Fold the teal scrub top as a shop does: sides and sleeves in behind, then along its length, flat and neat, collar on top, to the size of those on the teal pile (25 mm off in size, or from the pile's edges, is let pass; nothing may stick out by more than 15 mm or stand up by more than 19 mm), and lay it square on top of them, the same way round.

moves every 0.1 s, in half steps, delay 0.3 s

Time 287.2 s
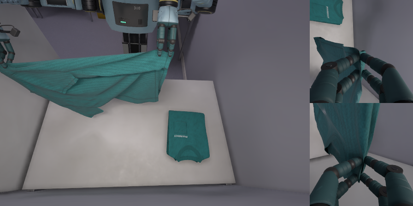C564 R364625341502574433504433426001t519494630i519512632m481503631r481486629e353622444 L516598347502574433502433426000t519504632i519489632m481491632r481507632e565597427

hold
hold
hold
hold
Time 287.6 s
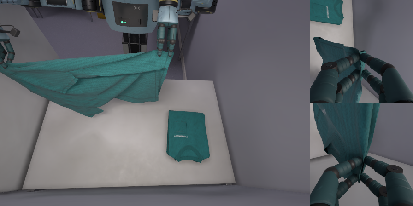C564 R364625341502574433504433426001t519494630i519512632m481503631r481486629e353622444 L516598347502574433502433426000t519504632i519489632m481491632r481507632e565597427

Lt500485490i500524487m500526484r500477485
Lt500491492i500512494m500493499r500507499
hold
Lm500493499r500507499
Li500512494m500492500r500509500
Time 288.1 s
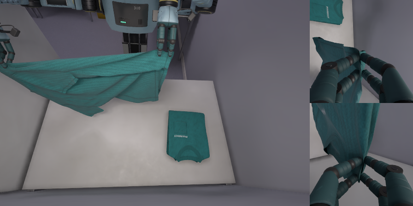C564 R364625341502574433504433426001t519494630i519512632m481503631r481486629e353622444 L516598347502574433502433426000t519505632i519490632m481491632r481508632e565597427

Li500513494m500491500r500509500
Lm500493500r500508500
Li500513493
hold
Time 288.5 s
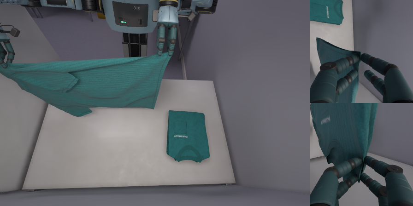C564 R364625341502574433504433426001t519494630i519512632m481503631r481486629e353622444 L516598347502574433503433426000t519506630i519490631m481483631r481516631e565597427

hold
Li500515493
hold
hold
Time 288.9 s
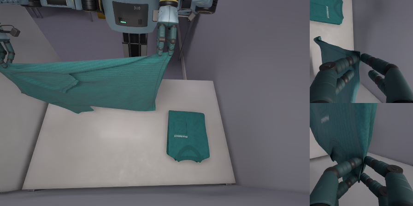C564 R364625341502574433504433426001t519494630i519512632m481503631r481486629e353622444 L516598347502574433503433426000t519505629i519489630m481478631r481522631e565597427

hold
hold
L504498505
hold
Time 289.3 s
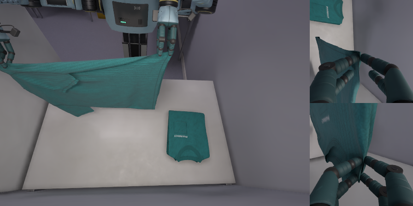C564 R364625341502574433504433426001t519494630i519512632m481503631r481486629e353622444 L516598347502574433503433426000t519505629i519489630m481477631r481522631e565597427

hold
hold
hold
hold
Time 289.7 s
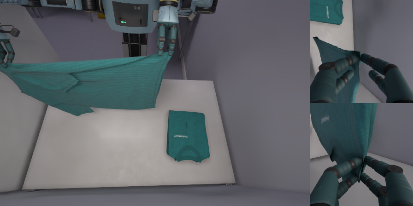C564 R364625341502574433504433426001t519494630i519512632m481503631r481486629e353622444 L516598347502574433503433426000t519505629i519489630m481477631r481522631e565597427

hold
hold
hold
hold
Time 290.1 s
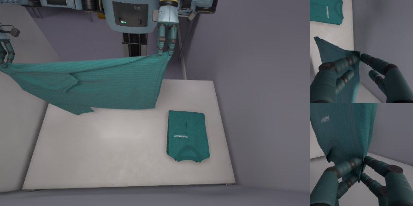C564 R364625341502574433504433426001t519494630i519512632m481503631r481486629e353622444 L516598347502574433503433426000t519505629i519489630m481477631r481522631e565597427

hold
hold
hold
hold
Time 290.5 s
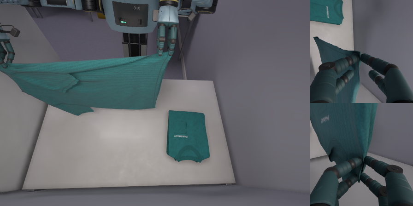C564 R364625341502574433504433426001t519494630i519512632m481503631r481486629e353622444 L516598347502574433503433426000t519505629i519489630m481477631r481522631e565597427

hold
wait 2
R503508497 L508508499
R503518492502502499500 L510520493
R503528492 L511530491502500499500
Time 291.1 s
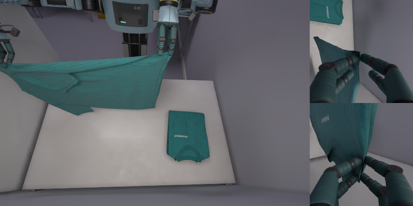C564 R364625341502574433504433426001t519494630i519512632m481503631r481486629e353622444 L516598347502574433503433426000t519505629i519489630m481477631r481522631e565597427

R504532494504500500500 L507536490
R502536499504500500500 L504538494504500500500
R500536504506500499500 L504540498506500499500
R500538515509500500500 L503542507509500500500
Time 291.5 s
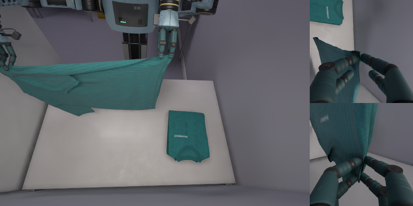C564 R364629340502575434503434425001t519494630i519512632m481503631r481486629e353623443 L517602345503575433502433425000t519505629i519489630m481477631r481522631e566599426

R501538528511500500500 L504546514509500500500
R503536536512500501500 L504546523512500501500
R502534543513500501500 L503544531513500501500
R500530548515500500500 L503538540516500502500
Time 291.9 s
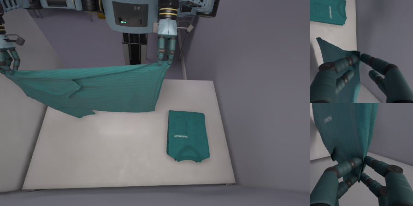C564 R364635341502578438503437422001t519494630i519512632m481503631r481486629e352625444 L517609345503577437502437423000t519505629i519489630m481477631r481522631e568601425

R500528553516500502500 L502536549518500501500e514502507
R500528555518500501500 L500534555520500500500
R501530556518500501500 L501536556520500500500
R501534556517500499500 L500540555518500501500
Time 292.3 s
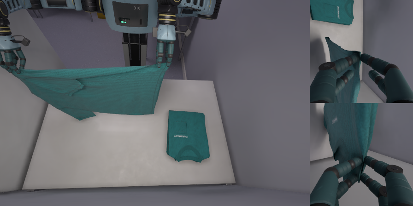C564 R364641348502583444503444418001t519494630i519511632m481503631r481486629e351627448 L517616351502582443503443418000t519505629i519489630m481477631r481522631e571603426

R500538555515500500500 L501544552518500501500
R501542552515500500500 L502546549518500501500
R501544550515500500500 L502550549518500501500
R501546550516500502500 L503552547518500501500
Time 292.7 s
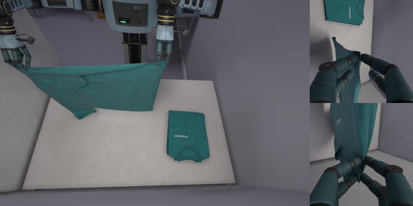C564 R363647357502587451504451413001t519494630i519511631m481503631r481486629e349630453 L517623359502587451503451413000t519505629i519489630m481477631r481522631e573604427

R501548550516500502500 L502552548518500501500
R500550548518500501500 L503554545518500501500
R499550547518500501500 L503554545518500501500
R501550546518500501500 L503554545518500501500
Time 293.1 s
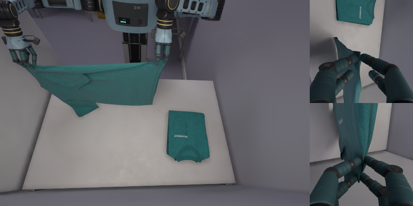C564 R363655365501591459504459409001t519494630i519511631m481503631r481486629e348632457 L517631367501592460503460408000t519505629i519489630m481477631r481522631e576607428

R501550546518500501500 L502552548518500501500
R500546548517500499500 L501548550518500501500
R501544550517502499500 L502544554517500499500
R501540552515502500500 L500540555515500500500
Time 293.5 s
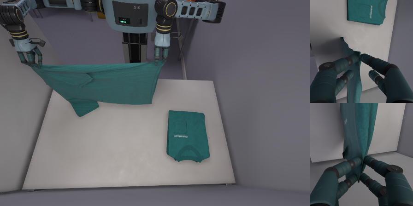C564 R363663372501595467504467406001t519494630i519511631m481503630r481486629e347635461 L516640374501595469503469405000t519505629i519489630m481477631r481522631e579610429

R501538552515500500500 L501536556513500501500
R500536553513500501500e500518524 L501534556513500501500
R500532553513500501500e500520524 L503532556513500501500e512506512
R500530553513500501500 L502532554513500501500
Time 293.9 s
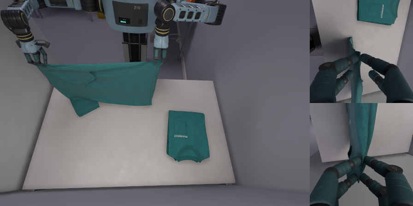C564 R363670380501597476504476403001t519494630i519511631m481503630r481486629e347637466 L516647382501597477503477403000t519505629i519489630m481477631r481522631e581613430

R501528550513500501500 L501530552511500500500
R500528548512500501500 L501530550511500500500
R501528546511500500500 L502528548509500500500
R500526544509500500500 L503528545509500500500
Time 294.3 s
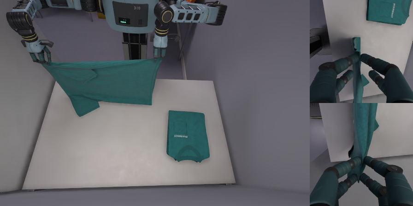C564 R362676388500599483504483402001t519494630i519511631m481503630r481486629e347640471 L516653391501599483504483401000t519505629i519489630m481477631r481522631e584614432

R501526541509500500500 L502526543509500500500
R501524537509500500500 L500524539509500500500
R500524535 L501522537
R501522532506500499500 L502522534506500499500
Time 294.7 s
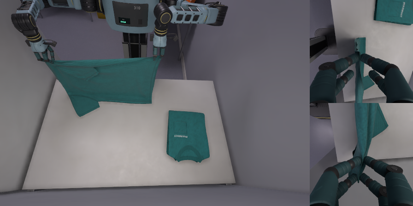C564 R362681395500599488504488401001t519494630i519511631m481503630r481486629e347642475 L516658398501599488504488401000t519505629i519489630m481477631r481522631e585616433

R500518529506500499500 L502520530504500500500
R501512522 L501512522504500500500
L501506513
hold
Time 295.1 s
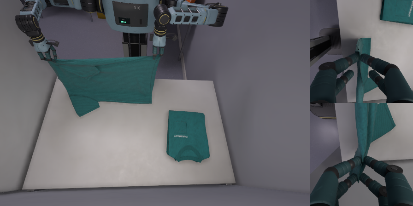C564 R362685400500600492504492400001t519494630i519511631m481503630r481486630e348643479 L515661403501600492503491400000t519505629i519489630m481477631r481522631e586617434

hold
hold
hold
hold
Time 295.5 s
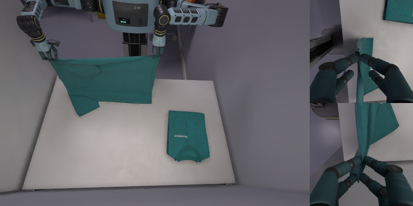C564 R362686402500600493504493400001t519494630i519511631m481502630r481486630e348643480 L515662405501600493504493400000t519505629i519489630m481477631r481522631e587617434

hold
hold
hold
hold
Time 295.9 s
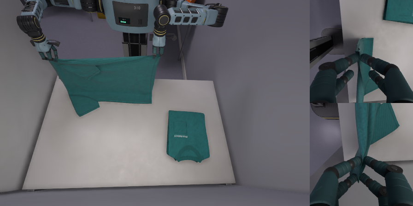C564 R362686402500600493504493400001t519494630i519511631m481502630r481486630e348643480 L515662405501600493504493400000t519505629i519489630m481477631r481522631e587617434

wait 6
R501508508503500501500 L503512507503500501500
R501516517505500502500 L503524512507500501500
R500526520507500501500 L502534510509500500500
R501532517507502501500 L502540505509500500500
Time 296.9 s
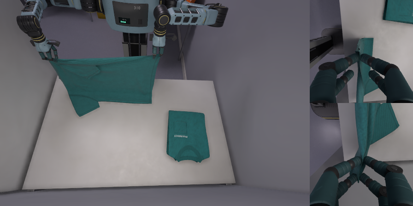C564 R362686402500600493504493400001t519494630i519511631m481502630r481486630e348643480 L515662405501600493504493400000t519505629i519489630m481477631r481522631e587618434

R500538511507502501500e500504496 L504542489509500500500
R502542499506500499500 L503540472
R502540486506500499500 L505532456506500499500
R501536473506500499500 L503522444506500499500
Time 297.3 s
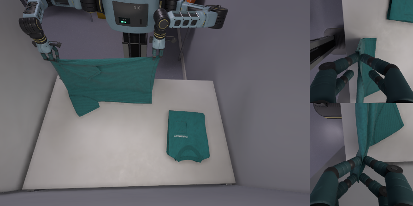C564 R362690404500600496504497400001t519494630i519511631m481502630r481486630e348643481 L515668406500600498504498400000t519505629i519489630m481477631r481522631e587620433

R502530460507500501500 L505520437506500499500e480502474
R502524451507500501500 L504520435504500500500
R504524446507500501500 L505528437504500500500
R504526446 L505534438504500500500
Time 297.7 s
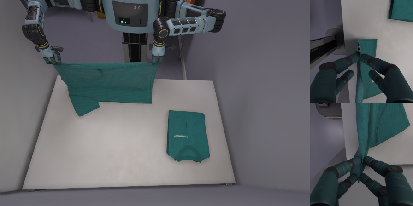C564 R362697401500600500504500400001t519494630i519511631m481502630r481486630e347642475 L516673399500600502504502400000t519505629i519489630m481477631r481522631e584622429

R503530448504500500500 L506540440
R502532451 L505546443503500501500
R502534451503500501500 L506548445
R503536453 L504546446
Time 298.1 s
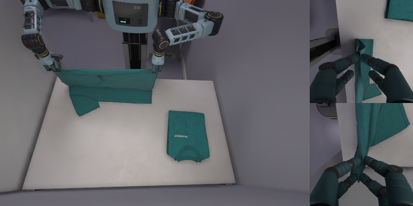C564 R362701392500600505504505400001t519494630i519511631m481502630r481486630e347638464 L516678388500600506504506400000t519505629i519489630m481477631r481522631e581624425

R504534455 L505546447
R503534457 L505542447
R504532461 L505542452
R503532463 L504538455
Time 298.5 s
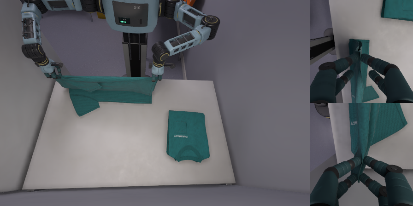C564 R362707384500600507504507400001t519494630i519511631m481502630r481486630e349636453 L516686379500600507504507400000t519505629i519489630m481477631r481522631e577627421

R502530466 L504536459
R501528469500500500500 L504532461
R501524473 L502530466
R503520477 L503526472
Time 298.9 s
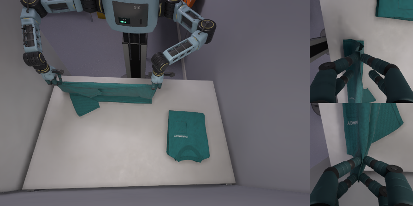C564 R363713377500600507504507400001t519494630i519511631m481502630r481486630e351636446 L517693370500600507504507400000t519505629i519489630m481477631r481522631e573630417

R502514486 L503518483
hold
hold
hold
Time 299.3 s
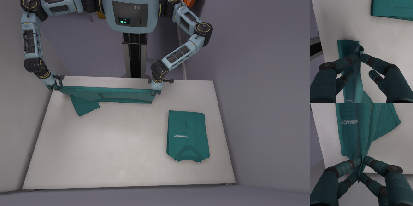C564 R363717372500600507504507400001t519494630i519511631m481502630r481486630e353637440 L517698365500600507504507400000t519505629i519489630m481477631r481522631e570632415

hold
hold
L503498501
Re502498495 Le495498498
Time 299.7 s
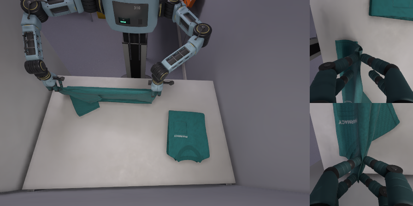C564 R363718372500600507504507400001t519494630i519511631m481502630r481486630e353637440 L517699364500600507504507400000t519505629i519489630m481477631r481522631e570633415

R502496504
Re500508500 L502496504e497508499
Re499518503 Le497514499
R501496502e499526503 Le498520501
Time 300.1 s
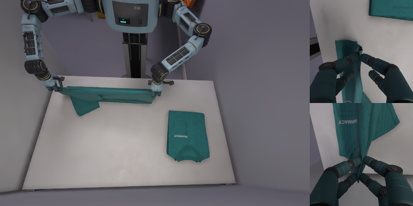C564 R363718372500600507504507400001t519494630i519511631m481502630r481486630e353637440 L517699364500600507504507400000t519505629i519489630m481477631r481522631e570632415

Re499530503 Le498522501
Re498534505 Le498526501
Re498536505 Le498528501
Re498540505 Le496530500
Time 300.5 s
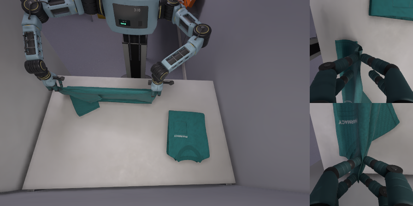C564 R363718372500600507504507400001t519494630i519511631m481502630r481486630e353640441 L517698364500600506504506400000t519505629i519489630m481477631r481522631e570635416

Re500542504 Le496532500
Re499544503 Le496534500
Re499540503 Le494532501
Re501542502 Le494534501
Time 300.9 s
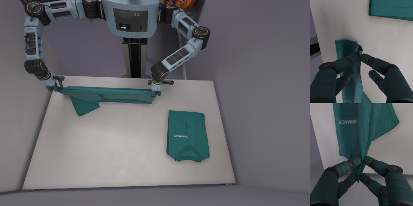C564 R363718372500600506504506400001t519494630i519511631m481502630r481486630e352647443 L517698364500600506504506400000t519505629i519489630m481477631r481522631e570639416

Re500546500 Le494536501
Re502546499 Le491536500
Re502546499 Le491536500
Re501546497 Le491536500
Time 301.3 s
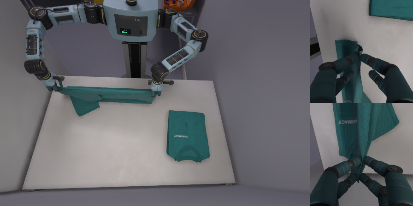C564 R363718372500600506504506400001t519494630i519511631m481502630r481486630e352654444 L517698364500600506504506400000t519505629i519489630m481477631r481522631e570645416

Re503544497 Le491534500
Re503542497 Le489532500
Re504542494 Le488534499
Re504538494 Le488530499
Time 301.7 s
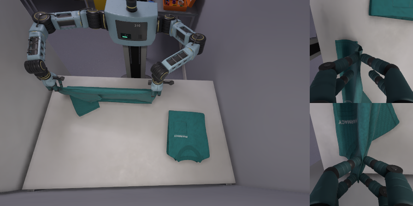C564 R363718372500600506504506400001t519494630i519511631m481502630r481486630e352661444 L517698364500600507504507400000t519505629i519489630m481477631r481522631e569650417

R502500504e504530494 Le488526499
Re503524497
L503502503
Re504514494 L503502503e495512498
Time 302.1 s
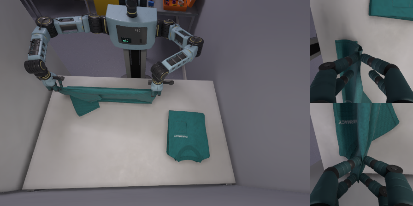C564 R363718372500600507504507400001t519494630i519511631m481502630r481486630e352668444 L517698364500600507504507400000t519505629i519489630m481477631r481522631e568655417

Le495510498
hold
hold
hold
